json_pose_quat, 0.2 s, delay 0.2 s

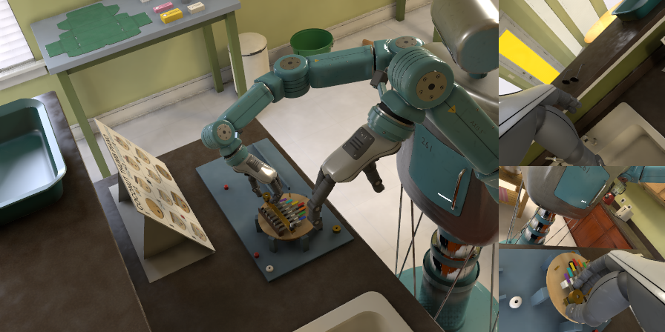R 518 -205 113, -1 1 -100, -57 82 1, 26, tips 15 26 124, 24 67 125, 6 67 125. L 564 240 525, 0 0 -100, -100 0 0, 96, tips 15 12 123, 21 -106 124, 4 -106 125. Base. Camera 876 701 1137, -25 -69 -68, -89 44 -13
{"right": {"position": [0.518, -0.205, 0.113], "rotation": [0.001, 0.298, -0.954, -0.008], "gripper": 0.026, "thumb": [0.015, 0.026, 0.124], "index": [0.024, 0.067, 0.125], "middle": [0.006, 0.067, 0.125]}, "left": {"position": [0.564, 0.240, 0.525], "rotation": [0.001, 0.707, -0.707, 0.000], "gripper": 0.096, "thumb": [0.015, 0.012, 0.123], "index": [0.021, -0.106, 0.124], "middle": [0.004, -0.106, 0.125]}, "base": [0.000, 0.000, 0.000]}

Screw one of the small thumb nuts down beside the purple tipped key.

{"right": {"position": [0.518, -0.205, 0.114], "rotation": [0.001, 0.624, -0.782, 0.000], "gripper": 0.015, "thumb": [0.015, 0.030, 0.124], "index": [0.024, 0.061, 0.125], "middle": [0.006, 0.060, 0.125]}}
